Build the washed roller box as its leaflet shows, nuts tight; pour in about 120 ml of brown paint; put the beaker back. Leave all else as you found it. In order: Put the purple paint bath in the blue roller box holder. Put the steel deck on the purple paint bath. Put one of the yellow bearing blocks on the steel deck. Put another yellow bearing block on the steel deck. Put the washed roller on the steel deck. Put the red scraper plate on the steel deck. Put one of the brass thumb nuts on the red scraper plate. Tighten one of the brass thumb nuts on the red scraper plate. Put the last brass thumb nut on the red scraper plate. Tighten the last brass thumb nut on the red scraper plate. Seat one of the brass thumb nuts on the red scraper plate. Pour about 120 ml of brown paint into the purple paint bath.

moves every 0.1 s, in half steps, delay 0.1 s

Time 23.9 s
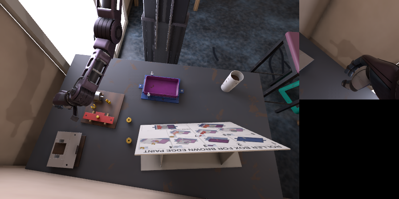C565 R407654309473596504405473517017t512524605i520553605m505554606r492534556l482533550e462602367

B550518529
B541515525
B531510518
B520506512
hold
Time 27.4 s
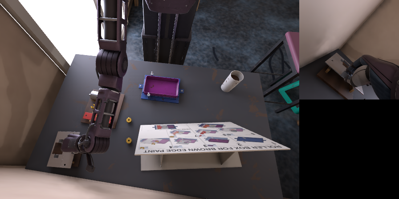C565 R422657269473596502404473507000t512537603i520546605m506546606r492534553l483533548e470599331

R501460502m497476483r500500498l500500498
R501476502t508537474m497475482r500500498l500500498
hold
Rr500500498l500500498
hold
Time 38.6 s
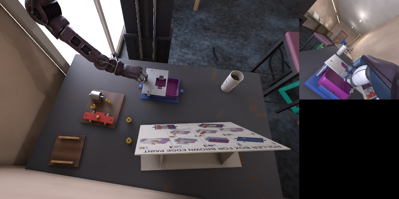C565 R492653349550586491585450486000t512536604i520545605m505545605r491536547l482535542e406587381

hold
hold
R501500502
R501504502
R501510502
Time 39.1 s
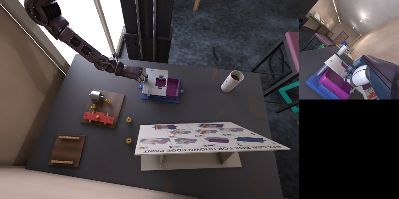C565 R492653349550586492585450487000t512536604i520545605m505545605r491536547l482535542e405587380

R503516500
R502520499
R502522499
R502520499
R503518500
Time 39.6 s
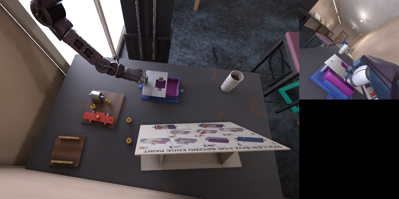C565 R492658349550586492585449487000t512536604i520545605m505545605r491536547l482535542e408589382

hold
hold
hold
R502500499t505529484i496482490m498478484
Rt502510496i498494497m499491495
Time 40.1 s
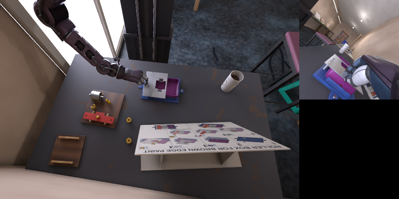C565 R492660350550586492585450487000t512535604i520545605m505545605r491536547l482535542e410590382

Rt500499500i500501500m500501500
Rt500497500i501503500m500503500
Rt500495500i501504500m500505499
Rt501492500i500507500m500506499r500499504l500499503
Rt501492500r500499503l501497503
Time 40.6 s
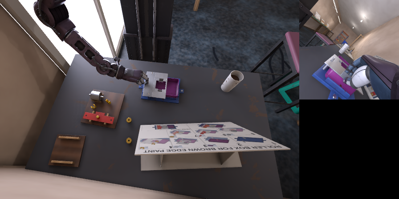C565 R492660349550586492585449487005t512531604i520549605m505549605r491536547l482535542e410590382

Rt500496500i500502500m500502500r500498506l500499504
Rt500499500r500500503l501498503
Rr500501503
Rr500500502l501499502
hold
Rl500500501
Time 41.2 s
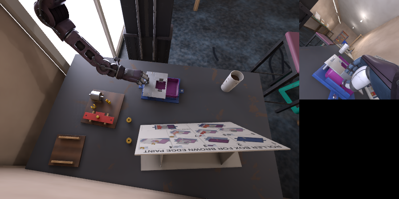C565 R492660349550586492585449487014t513526604i520552605m505552605r491535553l482532548e410590382

Rr500500501l500500501
R500494500
R500482500
R502468499r500499501l500501501
R502456499
R503454500
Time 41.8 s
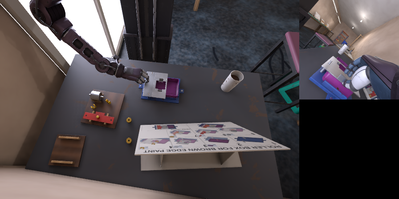C565 R492655350550586492585449487014t513526604i520552605m505552605r491534555l482532550e408589382

R503460500
R503474500
hold
hold
R502500499
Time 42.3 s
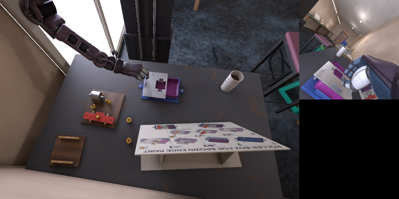C565 R492649350550586492585449487014t513526604i520552605m505552605r491534556l482533550e403585379

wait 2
Rt500497501i500505501m500497498
Rt499486502i498517502m499488488
Rt500473501i496529501m499483472
Rt500468499i496530498m500490466
Rt501476497i495520496m501496471
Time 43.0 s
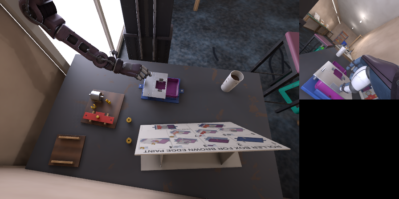C565 R492649350550586492585449487035t512508606i518575608m504537585r491534556l482533550e403585379

Ri496509497
hold
Rm500500498
hold
hold
hold
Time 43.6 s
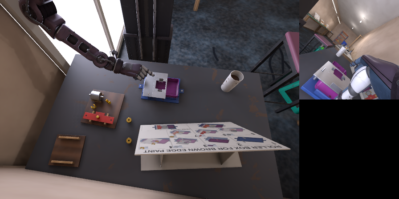C565 R492649350550586492585449487060t513490603i513587604m505537563r491534556l482533550e403585379

hold
R491496492501502504500t500513501i500492501
R475492484503506510500t500516501i500488501
R455488472504512517500t500515500i500488500
R440488464506516523500t500512500
R428488455507520528500t500513500i500493499
R421490453510522528500t500508500i500488500
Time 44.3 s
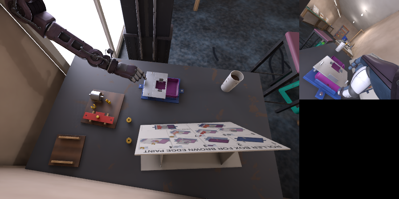C565 R484647345540591491589459479035t513507604i513574605m505537563r491534556l482533550e396578373

R418496453510522528500t500505500
R418504453510522528500t500502500i500495500
R421516453513522528500t500502500i500497500
R421524453513522528500t500503499i500495499m500500499
R429536457512520524500t501516497i502482496m500500498r500500498l501500498
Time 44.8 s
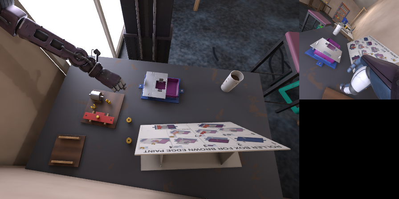C565 R465646335519598492590480462021t513516604i513563605m505537563r491534556l482533550e389561357

R440544464509516521500t500505499i500494499m500500499r500500499l501500500
R461540477507512515500t499497501i499505501m500500501r501500500
R477530485505508509500m500500501r500500501l500500501
R492516493
hold
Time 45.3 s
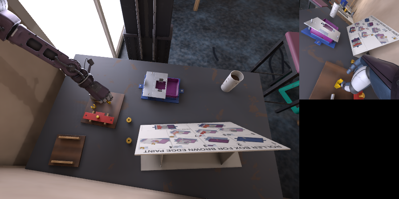C565 R449656326501600500585499447016t513519604i513559605m505537562r492534555l482533550e391559351

R500500500500500503500
hold
hold
hold
hold
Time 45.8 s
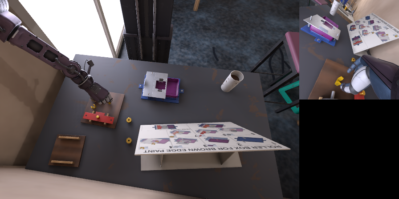C565 R448657326500600500585500447019t512517605i513561605m505537562r491534555l482533550e392559350

hold
R503500503
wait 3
R503508500
R503518500
R503526500
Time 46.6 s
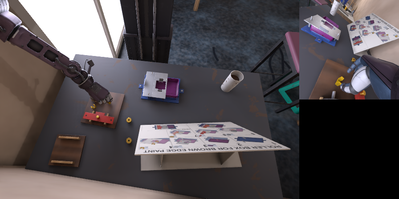C565 R448657326500600500585500447019t512517605i513561605m505537562r491534555l482533550e392560350

R501526502
R501524502
R501522502
hold
R503504500
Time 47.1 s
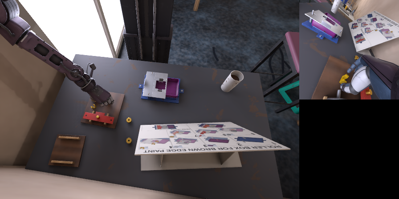C565 R448664326500600500585501447019t512517605i513561605m505537562r491534555l482533550e394565353

R502500499
Rt500513500i500488500
hold
Rt500508500i500492500
Rt501508498i501493498m500500499r500500499l500500499
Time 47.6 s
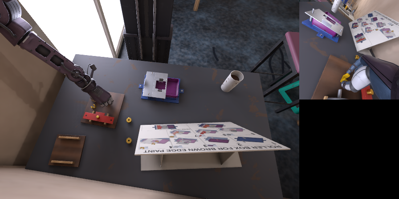C565 R448664326500600500585500447008t512525605i512554606m505536562r491534555l482533550e395566353

Rt502516494i503485494m500500497r500500498l500500498
Rt503523491i504478490r500500497l501500498
R503492500m500500497l501500498
R503482500t503522491i504478490m500500497r500500498l501501498
R502466499i503478491r500500498
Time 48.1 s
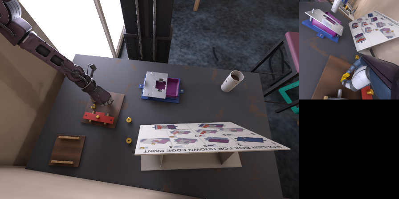C565 R448664326500600500585500447006t512526604i514553605m505537559r492533553l482533548e394566353

R502456499t503523491m500500497r500500498l500500498
R500452500e485458484
R501460502m500500498r500500498l500500498e489464486
R501474502m500500498r500500498e492476491
Re496490498
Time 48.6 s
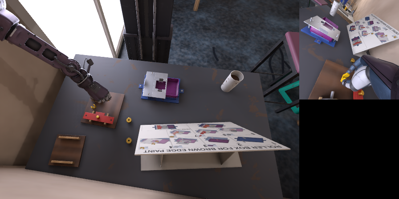C565 R448654326500600500585500447006t512526604i514553605m505537556r492533550l482533545e391557350

Rm500501498r500501498l500501498
hold
hold
R512484503500498500500
R527468504500496500500
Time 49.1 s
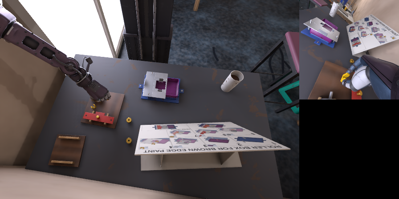C565 R448653326500600500585500447006t512526604i514553605m505538553r492534548l482535543e391556349

R547448508500494500500r500501499
R566438511500490500500e515466455
R588444517501486502500e530484451
R604460521503482503500e544506449
R617480524501480502500e559532452
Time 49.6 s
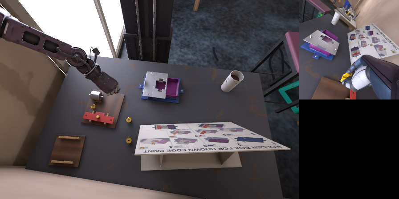C565 R463641329499600500589501454006t512526604i514553605m505538553r492535547l482535543e394550340

R621492526501480502500e568550461
R622498525501480502500e580554462
R622502525501480502500t505523491r499501500e595546455
R618514523501480502500
R613530522501482502500
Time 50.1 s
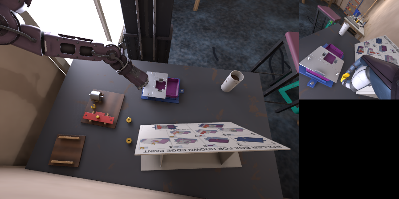C565 R492640334497600501595503470006t513526604i514553605m505538553r491535547l482535543e412560329

R592544519500486500500
R568554515500490500500
R543548509500494500500e542544517
R526538507500496500500e520538525
R514524504e506530523
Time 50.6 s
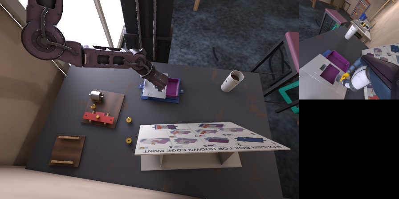C565 R510651338496600502598504480006t514526604i514553605m505538553r491536547l482535543e433570326

R510516502499498498500e503518516
Re499510508
hold
hold
hold
hold
